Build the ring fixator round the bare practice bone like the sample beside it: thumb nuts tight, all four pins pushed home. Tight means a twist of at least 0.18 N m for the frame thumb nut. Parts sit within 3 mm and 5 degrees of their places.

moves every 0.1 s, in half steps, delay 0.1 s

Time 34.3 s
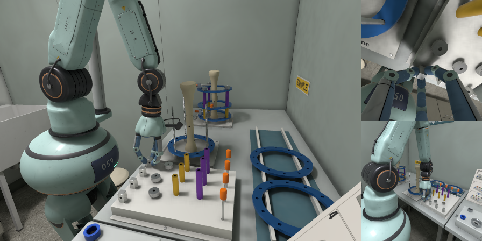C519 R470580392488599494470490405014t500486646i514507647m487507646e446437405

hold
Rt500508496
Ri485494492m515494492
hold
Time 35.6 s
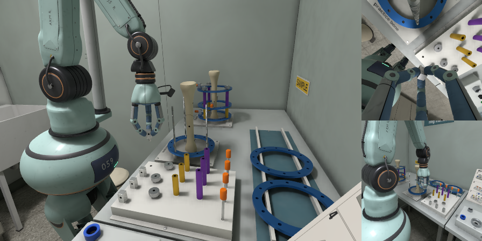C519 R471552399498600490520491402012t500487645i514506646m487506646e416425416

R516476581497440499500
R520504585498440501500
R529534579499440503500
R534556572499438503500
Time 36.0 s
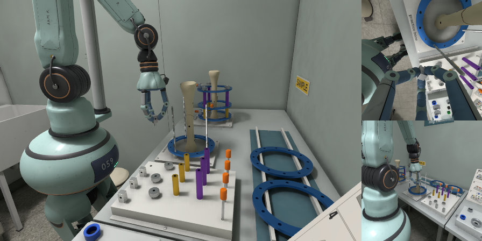C519 R475552416503599488561489422012t500487645i513507646m487507646e416425418

R534568562499438503500
R532574553499438503500
R528566540499446503500
R523558531498456501500
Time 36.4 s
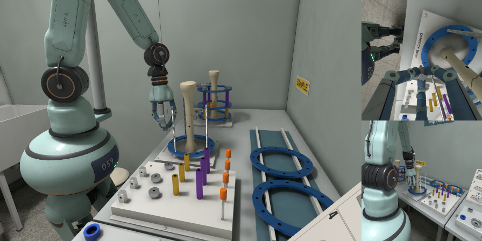C519 R482566428506599488589490456012t500487645i513507646m487507646e435430423

R517540521498470501500
R509524514500482500500
R503510505500490500500t500506497i483496492m516495492
hold
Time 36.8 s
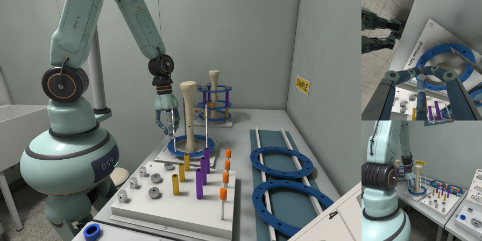C519 R485572431507599488595489471012t500487645i513507646m487507646e441433426

R500500500
hold
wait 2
R499504498504500498500
R499510498506500495500
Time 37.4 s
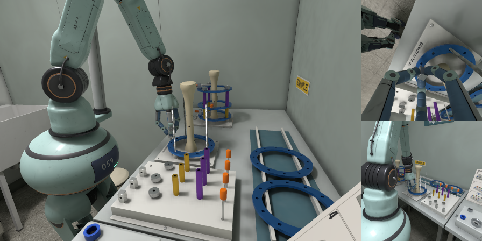C519 R485572431507599488595489472012t500487645i513507647m487507646e442434426

R499512498506498493500
R500510500
R500510500500500500500t500505498m516496492
R500512500
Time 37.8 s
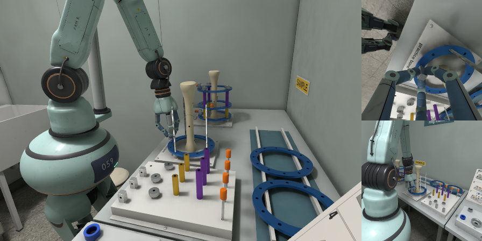C519 R485574431511599491595487472012t500487645i513507647m487507646e443434425

R500512500
R500510500
R500510500
R500510500
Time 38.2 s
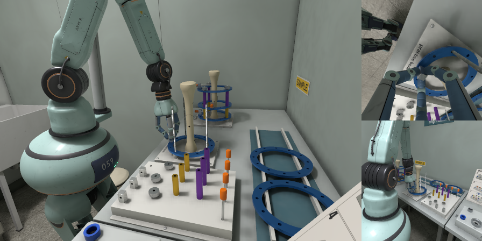C519 R485577431510599491595488472013t500487645i513507647m487507646e446436426

R500508500
hold
hold
R500500500
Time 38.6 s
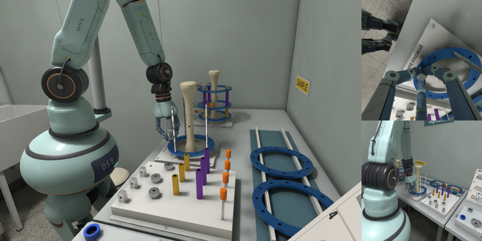C519 R485578431510599491595487472013t500487645i513507647m487507646e447436426

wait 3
Rt500504498i485495492m514495493
Rt500502499i493498497m507499497
Rt500499500i501500500m499500500
Rt500497500i502501500m498501500
Rt500495500i504502500m497502500
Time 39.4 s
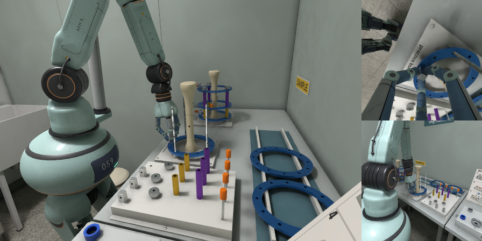C519 R485578431510599491595487472016t500486646i515508647m485507647e447436426

Rt500491501i507505500m494505500
Rm494505500
Ri503503500m496503500
Rt500498500
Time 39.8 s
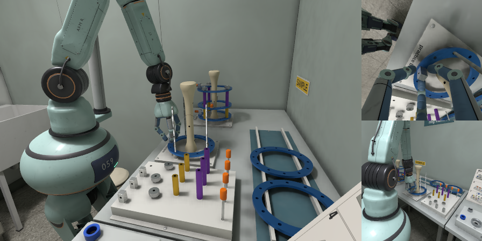C519 R485578431510599491595488472031t500477647i521512647m479512647e447436426

R498490501
R497478504t500501500i498499500m502499500
R496464500t500503499i496497498m504498498
R495452494503500501500t500501500i499499500m501499500
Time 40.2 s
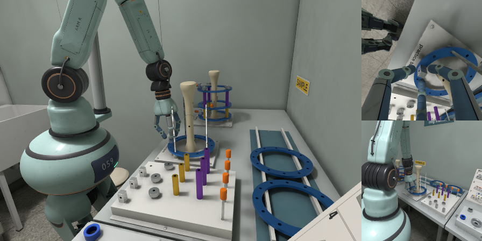C519 R485574431510599491595487472029t500478646i519511646m481511646e442434425

R489440476504500505500t500502500i496498499m503498499
R481430456505500506500t500500501i501501501m499500501
R475432437505500506500
R469438426505500506500
